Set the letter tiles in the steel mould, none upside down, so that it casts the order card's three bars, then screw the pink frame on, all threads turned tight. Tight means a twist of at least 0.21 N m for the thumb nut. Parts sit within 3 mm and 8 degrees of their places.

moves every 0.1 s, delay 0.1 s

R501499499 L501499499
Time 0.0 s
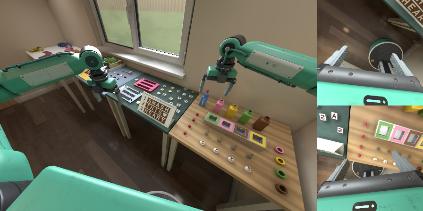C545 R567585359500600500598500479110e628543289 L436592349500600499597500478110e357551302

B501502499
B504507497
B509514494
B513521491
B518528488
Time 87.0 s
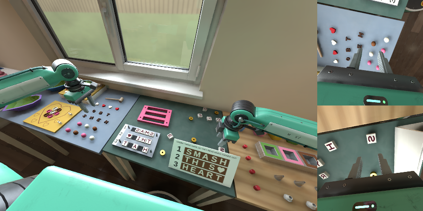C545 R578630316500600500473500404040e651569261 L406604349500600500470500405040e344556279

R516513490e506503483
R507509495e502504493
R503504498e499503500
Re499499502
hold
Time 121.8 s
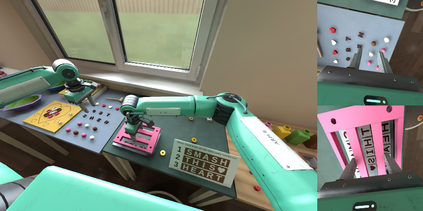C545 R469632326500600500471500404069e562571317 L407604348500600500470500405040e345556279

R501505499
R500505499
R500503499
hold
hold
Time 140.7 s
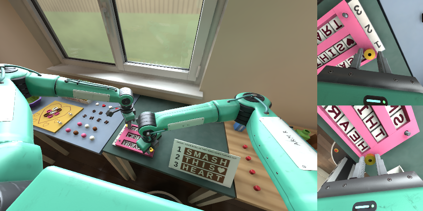C545 R488637307500600500576500566026e580569315 L451637345488599491440500580036e377547322

R500501499501562500500 L500499499501439499500
R500501499501562500500 L501498499501440499500e489502491
R500501499500562500500 L500499499502440499500
R500501499500562500500 L500499499502439500500e489502490
R500501499500561499500 L500499498501439500500
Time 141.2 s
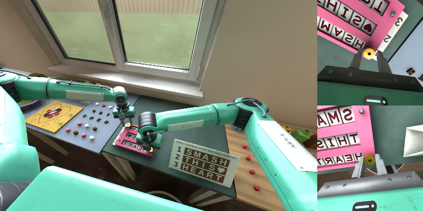C545 R488637307500600500593500463026e580575315 L451637345502599489401500485036e371548317

R501501499500561499500 L501499499501439501500e491501492
R501501499500562499500e500519496 L501499499501439501500
R501501499501562500500 L501499499501439501500
R501501499501561500500 L501498499501439501500
R501501499500561499500 L501499499500439502500e500499500
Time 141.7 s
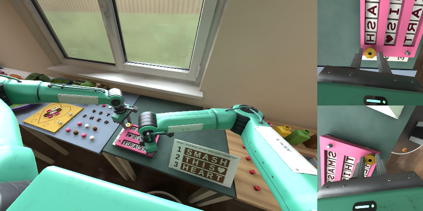C545 R488637307500600500510500401027e581582313 L451637345508600497468500405036e366549313

R501501499500562499500 L501499499499439502500
R501501499500562499500 L501498499499439501500e503498503
R501501499501562499500 L501499498499439501500
R501501499501561499500 L501499498499439501500
R502501499501561499500 L501500499498439501500e505500506
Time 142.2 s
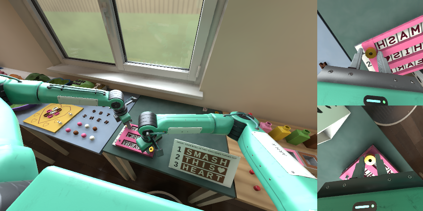C545 R488637308500600500417500445027e581590311 L451637345504600504569500428036e367549314

R502501499501562499500e500504499 L500499499498439500500
R502501499501562499500 L501499499498439500500
R502501499501561499500e501497501 L501499499498439499500e503502503
R502501499500561499500e500497501 L501499499498439499500
R502502498500562499500 L501498499498439499500
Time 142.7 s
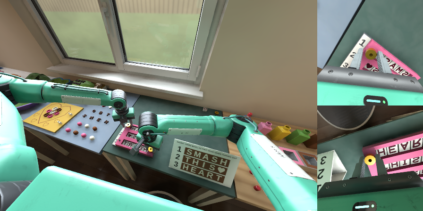C545 R488637307499600500412499548026e581593310 L451637345500600502596500529036e369550316

R502502498500558499500 L501499499498443499480e500502501
R502502498500537499500 L500499500499464499500
R502502498500515499500 L500499499500486500500
hold
R502502498500501499510
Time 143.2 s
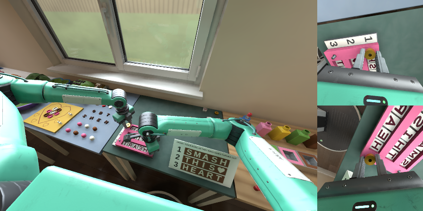C545 R488637307499600500460500592026e580597309 L451637345500600500559500581027e369550316

hold
hold
hold
R500499499500496500500 L500499498500504500500
R500498499500475500500 L500499498500524500500
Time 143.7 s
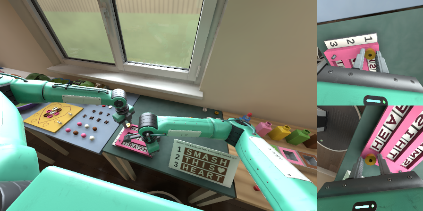C545 R488638307500600500460500592036e580597309 L451637345500600500559500581027e369550316

R500498499500453500500 L500499498501546500500e501499500
R500498499500442501500 L500499498501558501500
R500498499499440501500 L500499498500560501500
R501498500500439500500 L499499498500561501500e503498502
R500498499500439500500 L499499498500561501500
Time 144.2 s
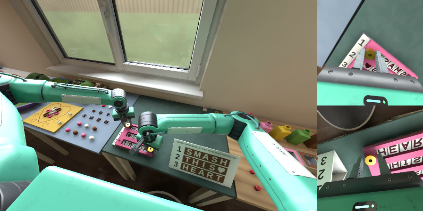C545 R488637307500600500404500529037e580590311 L451637345501600500600499510027e368550315

R500498499500439501500 L499499498500561501500
R500499499499439501500 L498499498500561501500e502498501
R500499499500439500500 L498499498501561502500
R500499499500439500500 L498499499501561502500
R500499499500439501500 L499499499501561501500e502496502
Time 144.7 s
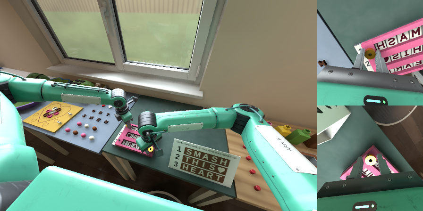C545 R487636307500600500430500428037e580581313 L451637345501600500555500417026e368548316

R500499499499440501500 L498500499501561501500
R500499499499440500500 L498500499501561502500
R500500499500439500500 L498500499501561502500e503499502
R500499499500439501500 L498500499501561501500
R501499499500439501500 L499500499501561501500
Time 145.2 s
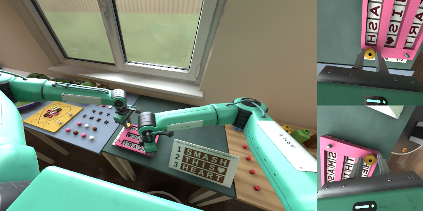C545 R487637307500600500531500405037e580575315 L451637345501600500453500412026e369548316

R501499499500439500500 L499500499501561501500e502499502
R500499498500439500500 L499500499501561501500
R500498499500439500500 L499500499501560501500e503496502
R501499499499439500500 L499500499501560501500
R501499499499439500500 L499500499501561501500
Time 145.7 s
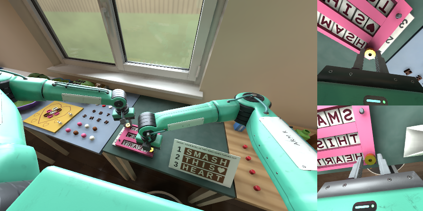C545 R487637307500600500599500484037e579569316 L451637345501600500400501499026e369547316

R501499499500439500500 L499500499501561501500e501498501
R500499499500439501500 L499500499501561501500
R500499499500443500500 L499500499501557502500
R501500499500464500500 L499500499501537501500
R500499499500486500500 L499499499500515501500
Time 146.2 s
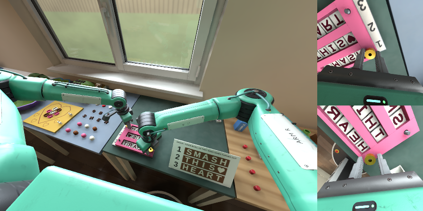C545 R487637307500600500564500577036e579565316 L451637345500600500447500585026e369547316

hold
L499499499500501501500
hold
R501500499500500500480 L499499499500500501510
hold
hold
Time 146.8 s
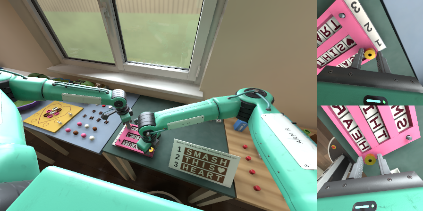C545 R488637307500600500560500580028e579565316 L451637345500600500452500588036e370547316

hold
R500499499500504500500 L501499499500497500500e501497501
R500499499500524500500 L501499499500476500500e501498501
R501499499501546500500 L501499499500454499500
R501499499501558500500 L500499499500442499500e496513498
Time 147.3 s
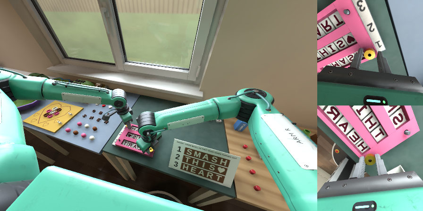C545 R488637307500600500576500565027e579565316 L451637345500600500434500575036e370546316

R501499499501561500500 L500499499500439500500
R501499499500561500500 L500499499500439500500
R501499499500561500500 L501499499500439500500e500503501
R501499499500561499500 L501499499500439500500
R501499499500561499500 L501499499500439500500e500501501
